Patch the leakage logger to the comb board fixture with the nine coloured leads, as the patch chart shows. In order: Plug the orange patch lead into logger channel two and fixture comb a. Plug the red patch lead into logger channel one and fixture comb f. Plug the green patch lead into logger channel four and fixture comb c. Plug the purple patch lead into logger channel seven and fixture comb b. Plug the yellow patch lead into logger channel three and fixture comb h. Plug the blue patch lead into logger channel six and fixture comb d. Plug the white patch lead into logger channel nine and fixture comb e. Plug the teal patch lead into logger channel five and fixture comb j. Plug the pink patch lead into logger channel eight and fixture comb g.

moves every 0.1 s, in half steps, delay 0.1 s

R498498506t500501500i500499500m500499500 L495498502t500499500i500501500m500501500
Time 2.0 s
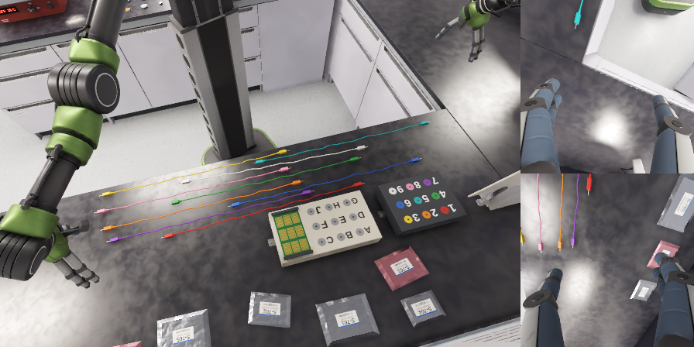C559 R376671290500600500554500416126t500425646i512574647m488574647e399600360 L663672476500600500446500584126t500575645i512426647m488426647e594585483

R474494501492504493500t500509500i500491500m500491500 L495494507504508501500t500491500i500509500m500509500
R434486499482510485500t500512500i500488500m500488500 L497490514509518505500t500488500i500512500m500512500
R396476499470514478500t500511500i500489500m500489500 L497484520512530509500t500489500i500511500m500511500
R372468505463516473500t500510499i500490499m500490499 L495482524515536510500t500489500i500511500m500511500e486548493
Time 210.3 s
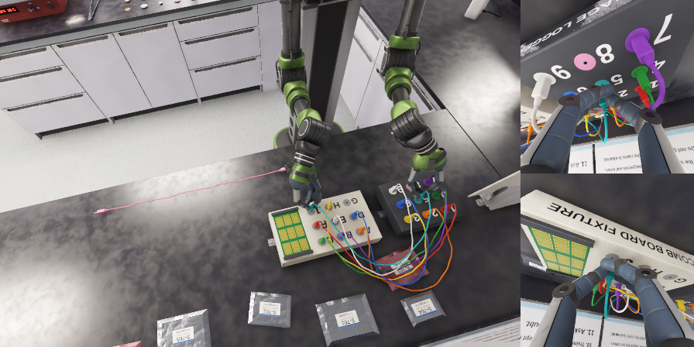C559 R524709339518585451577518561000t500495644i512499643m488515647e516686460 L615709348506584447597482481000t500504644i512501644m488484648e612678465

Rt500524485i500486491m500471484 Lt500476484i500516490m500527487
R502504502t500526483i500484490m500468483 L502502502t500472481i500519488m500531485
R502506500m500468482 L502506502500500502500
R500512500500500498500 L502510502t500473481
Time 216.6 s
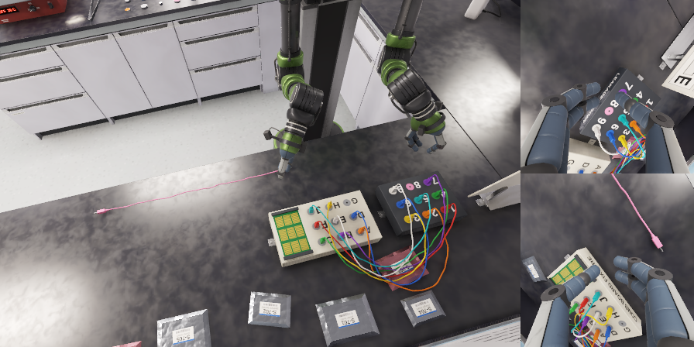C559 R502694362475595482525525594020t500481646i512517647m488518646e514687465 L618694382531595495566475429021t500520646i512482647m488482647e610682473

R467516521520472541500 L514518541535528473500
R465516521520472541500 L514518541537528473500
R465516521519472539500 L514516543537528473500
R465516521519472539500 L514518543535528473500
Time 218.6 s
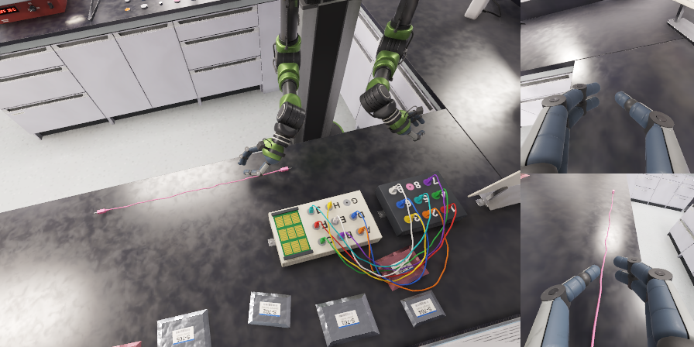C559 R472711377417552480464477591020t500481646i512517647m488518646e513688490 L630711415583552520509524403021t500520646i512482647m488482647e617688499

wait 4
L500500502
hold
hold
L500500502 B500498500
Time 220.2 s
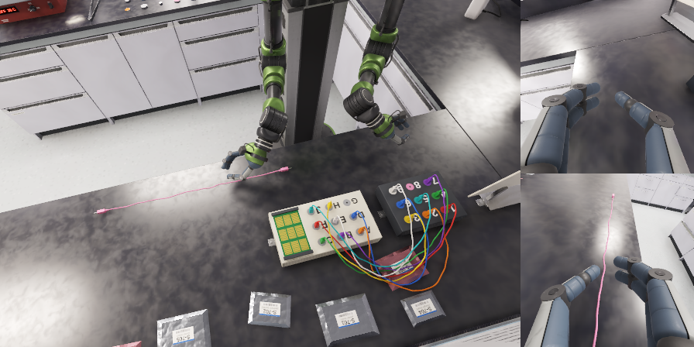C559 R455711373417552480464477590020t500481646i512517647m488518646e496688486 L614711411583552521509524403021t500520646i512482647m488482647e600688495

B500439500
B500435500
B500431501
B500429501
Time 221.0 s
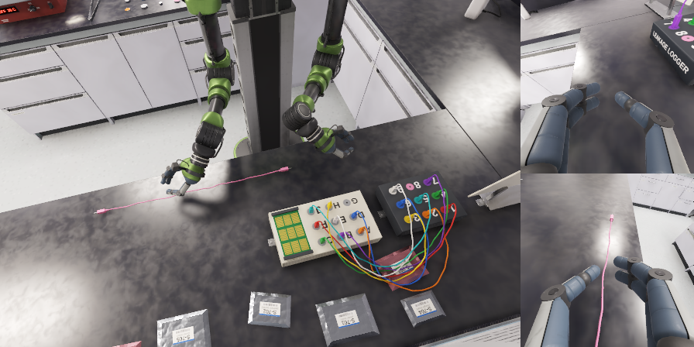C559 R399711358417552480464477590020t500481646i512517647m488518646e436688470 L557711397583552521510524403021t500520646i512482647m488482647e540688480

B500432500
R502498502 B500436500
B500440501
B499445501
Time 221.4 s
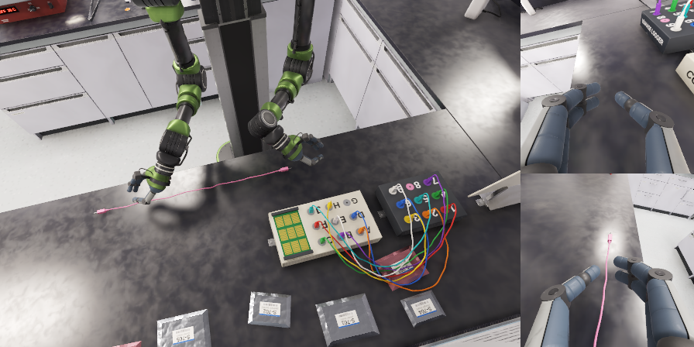C559 R375711352417552480464477590020t500481646i512517647m488518646e416688465 L533711391583552521510524403021t500520646i512482647m488482647e520688475

B499451501
B500457500
B500464500
B500471500
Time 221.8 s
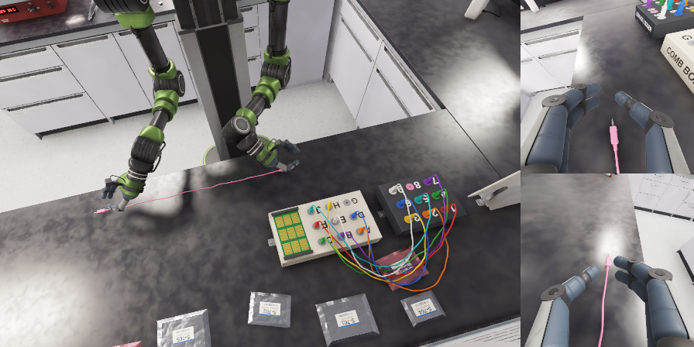C559 R353711346417552479463477590020t500481646i512517647m488518646e392687459 L511711385583552521510523403021t500520646i512482647m488482647e496688469

B500479500
B500487500
hold
hold
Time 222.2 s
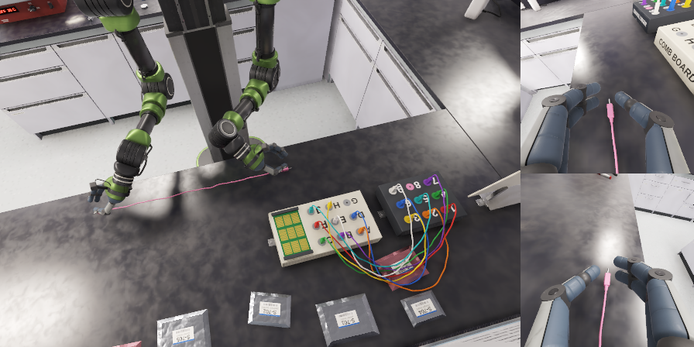C559 R346711344417552480463477590020t500481646i512517647m488518646e387688457 L504711383583552521510524403021t500520646i512482647m488482647e490688467

hold
hold
hold
R498502502 L498500502
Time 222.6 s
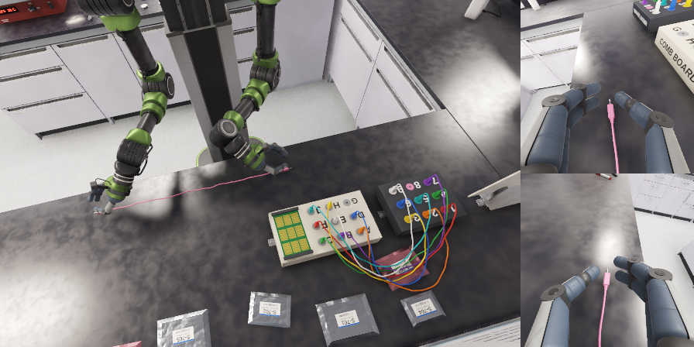C559 R346710344417552479463477590020t500481646i512517647m488518646e387688457 L505711384583552521510524403021t500520646i512482647m488482647e490688467

R496514504 L498514502
R496530506500502500500 L500530504
R492552508 L500552504
R490568508500504500500 L500566506
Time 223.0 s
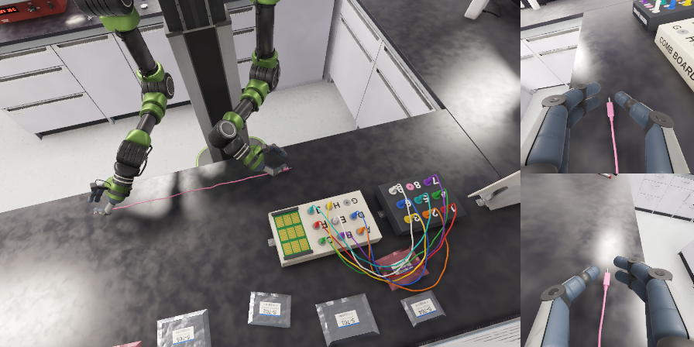C559 R345713344417552480464477590020t500481646i512517647m488518646e387687458 L504714383583552521510524403021t500520646i512482647m488482647e490688468

R490568506 L500566504
R494556504 L500556504
R496538504 L500540502
R500524504 L500526502
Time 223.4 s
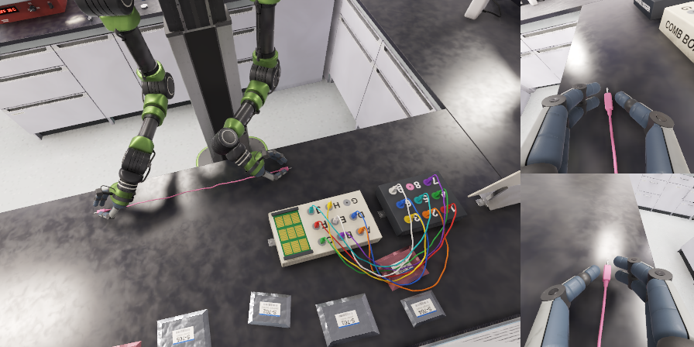C559 R344723345417552481465477591020t500481646i512517647m488518646e387687458 L504723384583552521510524403021t500520646i512482647m488482647e490688468

R500514504
hold
L502502502
Lt500499500
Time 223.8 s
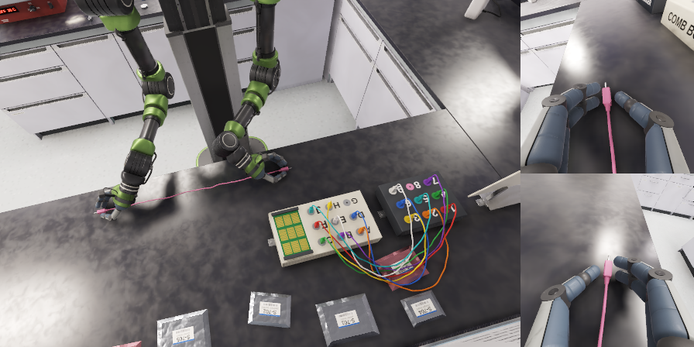C559 R344726345417552481465477591020t500481646i512517647m488518646e387687458 L504726384583552521510523403021t500520646i512482647m488482647e490688468

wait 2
R500504502t500505500i500495500m500495500 Lt500494500i500506500m500506500
L500504504
Rt500505500 Lt500494500i500506500
Rt500505500i500495500m500495500 Lt500494499i500506499m500507499
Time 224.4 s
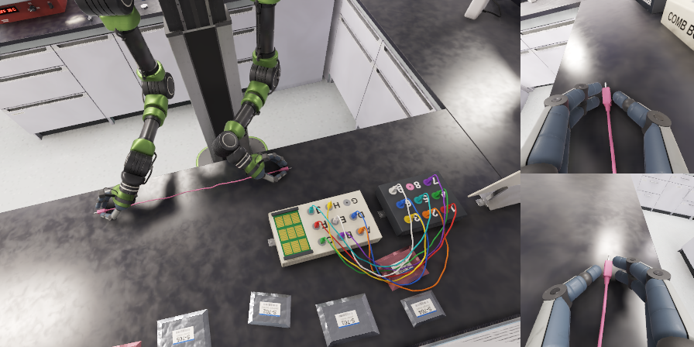C559 R344726345417552481465477591014t500485645i512514647m488517647e387687458 L504726384583552521510524403013t500514646i512486647m488483648e490688468

R500506500t500505500i500495500m500494500 Lt500494500i500506500m500508499
Rt500505500i500495500 L502506500t500494500i500506500
Rt500505500i500495500m500493499 Lt500495500i500505500m500508499
Rt500505500i500495500m500492499 Lt500499500i500502500m500504499
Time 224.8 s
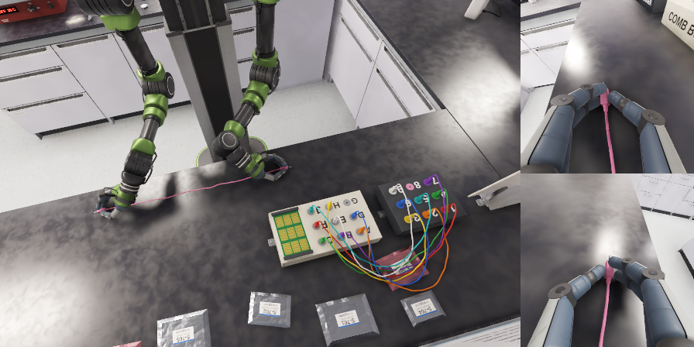C559 R344726345416552481465477591006t500490646i512509647m488517648e387687458 L504726384583552521510524403004t500509646i512491647m488484648e490688468

Ri500496500 Lt500487493i500510495m500515494
R500502500500500498500t500506497i500496498m500492497 L504502500t500476484i500519489m500525488
R500494500t500518490i500487493m500481492 L502494500498500502500t500470478i500524485m500532483
R500474498498504494500t500528481i500479487m500472486 L502472498494498504500t500473481m500533483
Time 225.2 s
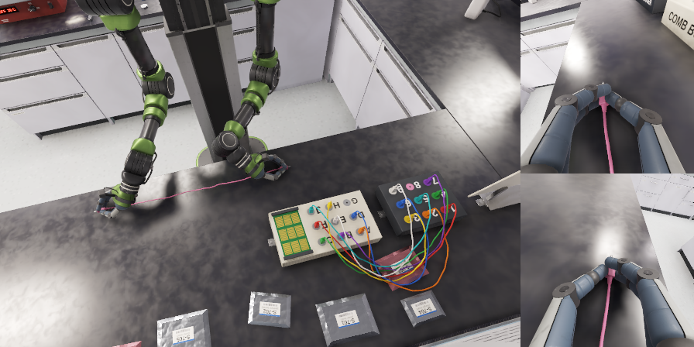C559 R344726345416552481465477591000t500493646i512505647m488517648e387687458 L504726384583552522510524403000t500504644i512498645m488484648e490688468

R504442494495510488500t500529479i500478486m500469484 L500440494490492508500t500475483i500519488
R508408490491516480500t500526483i500481489m500470485 L498408490481484513500t500480488i500514492m500529486
R512384491487522473500t500519489i500487493m500474488 L497386486477476519500t500485492i500509495m500525489
R513372489486526467500t500513493i500492496m500478491 L495374484473472523500t500491496i500505497m500521491
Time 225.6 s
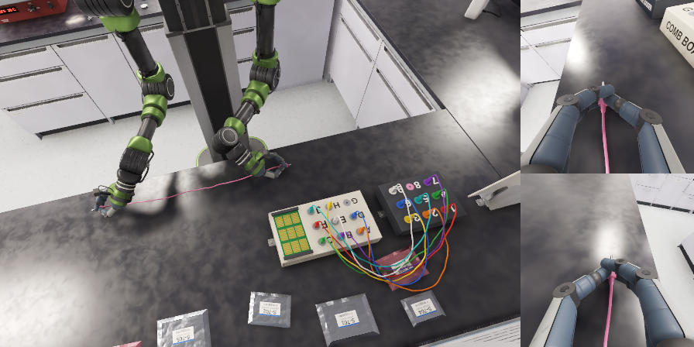C559 R345717344420557485469481593000t500497643i512500643m488516647e387688455 L504717383579557522514518403000t500503643i512500643m488484648e490688466

R513368487484530465500t500509496i500495498m500482493 L495368482471472525500t500492496i500504498m500519492
R513382487486528467500 L495382484475474523500t500491496
R510404490489522475500t500511495i500494497 L497404488479478517500
R508434494493514484500 L498436494485486511500t500486493i500508496m500521491
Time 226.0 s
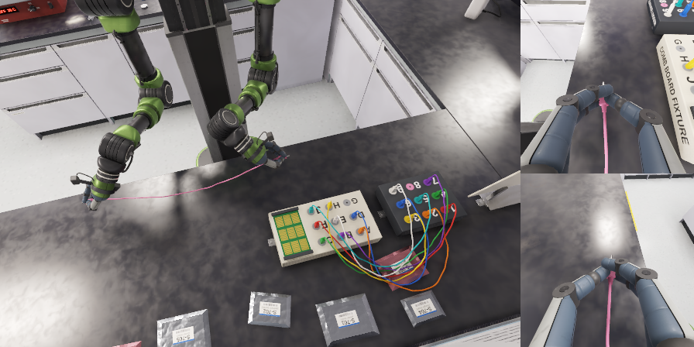C559 R347699342428569490480493598000t500496644i512501644m488516648e386688446 L503699380569569523525507404000t500505644i512499644m488484648e488687461

L500464498492492506500t500490495i500506497m500518492
hold
hold
hold
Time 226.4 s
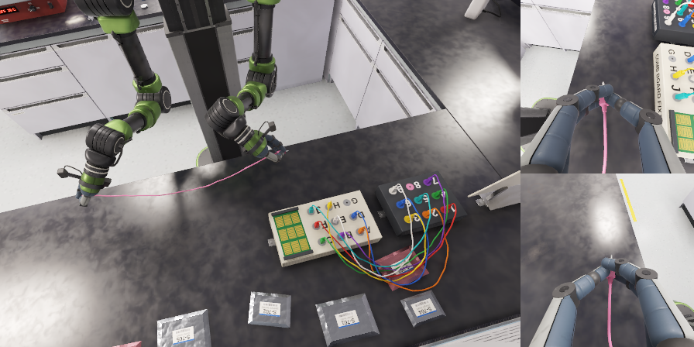C559 R348691341433574492485497599000t500496644i512501644m488516648e386688441 L502691379563574523531503405000t500505644i512499644m488485647e487686456

hold
B500501500
B500507500
B500518500
B501531500
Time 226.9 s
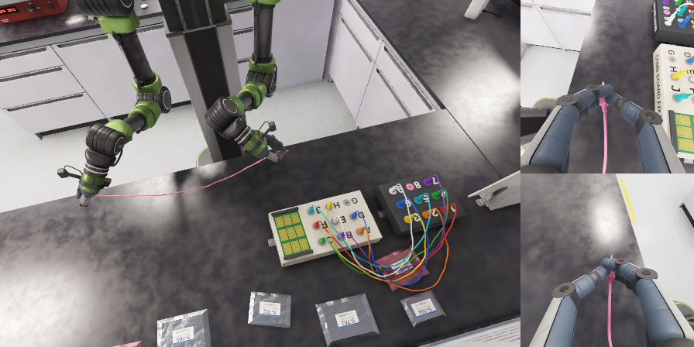C559 R348692341433574492485497599000t500496644i512501644m488516648e387688441 L503691379564574523531503405000t500505644i512499644m488485647e488686457

B501543500
B501553500
B500561500
B501565500
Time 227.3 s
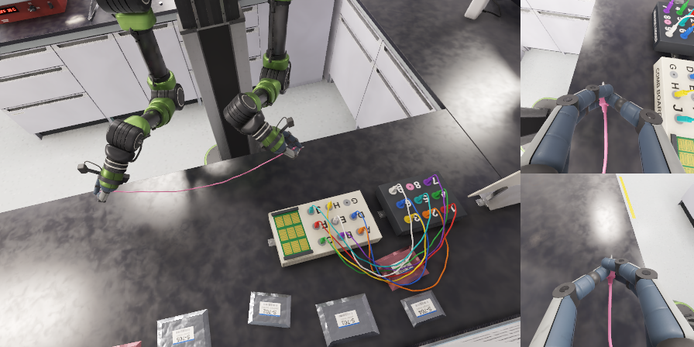C559 R364691345433574492485497599000t500496644i512501644m488516648e403688445 L519691383564574523531503405000t500505644i512499644m488485647e504686461

B501567500
Rt500511495m500481492 B501567500
B501564501
B501558501
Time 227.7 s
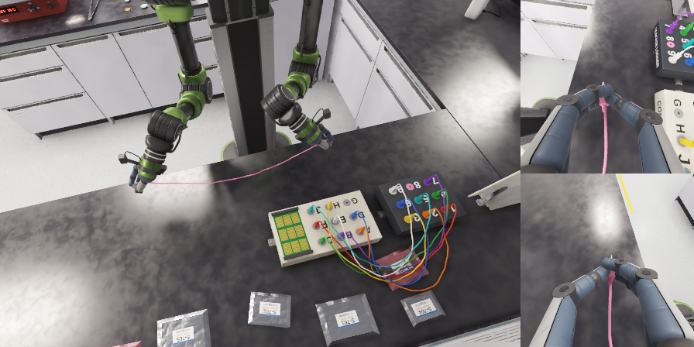C559 R394691353433574492485497599000t500495644i512501644m488516647e436688453 L549691390563574523531503405000t500505644i512499644m488485647e536686469

B501549500
R496500502 B500539500
B500527500
Lt500490496m500519492 B500515500
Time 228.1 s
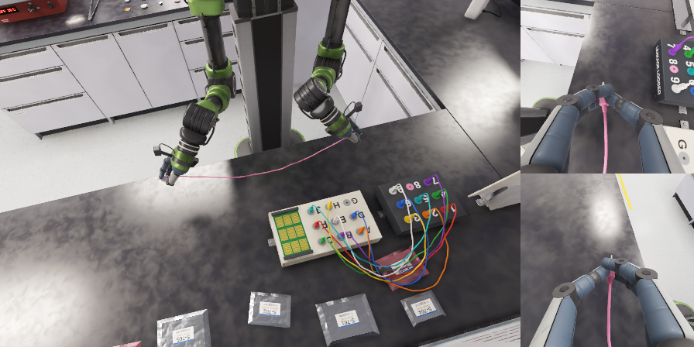C559 R412691358433574492485497599000t500495644i512501644m488516647e450688456 L567691395563574523532503405000t500505644i512499644m488485647e551686472

hold
hold
hold
hold
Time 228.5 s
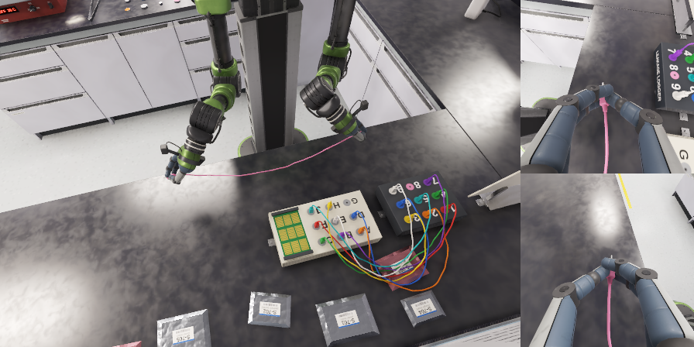C559 R415691358433574492485497599000t500495644i512501644m488516647e453688457 L569691396563574523531503405000t500505644i512500644m488485647e554686473

hold
hold
hold
hold
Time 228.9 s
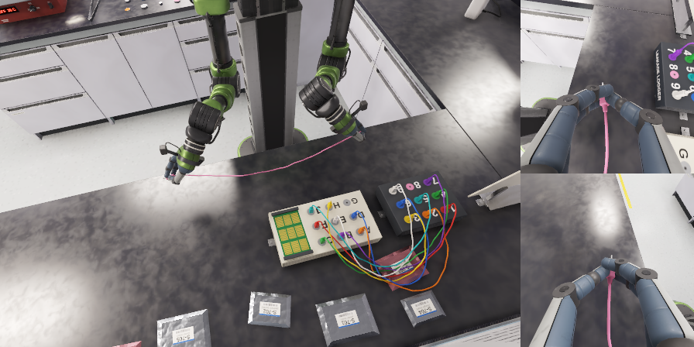C559 R415691358433574492485497599000t500495644i512501644m488516647e453688457 L570691396563574523532503405000t500505644i512500644m488485647e554686473

hold
hold
R514494501498502496500 L508494498496496502500
R532488498496506490500 L518490495492492506500
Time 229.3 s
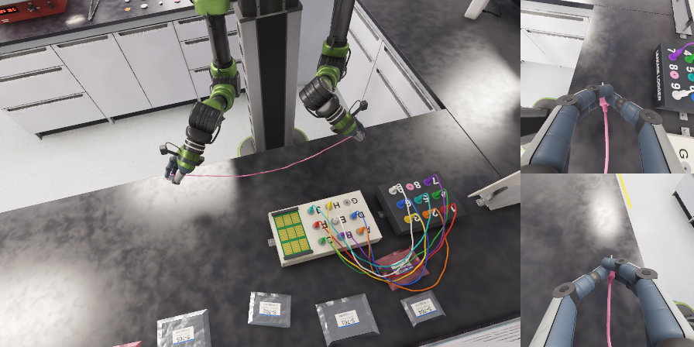C559 R415691358433574492485497599000t500495644i512501644m488516647e453688457 L570691396563574523532503405000t500505644i512500644m488485647e554686473

R563480491495510482500 L535482486483484511500
R589472484493516474500 L549474478477476517500
R609466481492520468500 L561468471471470519500
R621464480490522463500 L566464467469468521500
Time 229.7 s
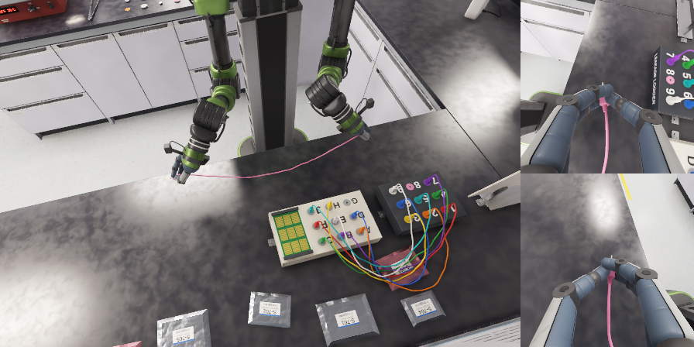C559 R425689357441580494491501600000t500495644i512501644m488516647e454688451 L575688393557579522540497409000t500505644i512500644m488485647e555686470

R625462480490522461500 L570464467467466522500
R627462480490522461500t500510495m500481491 L570462469467466522500
R627462480490524459500 L570462469467466522500
R627462480490524459500 L570462469467466522500
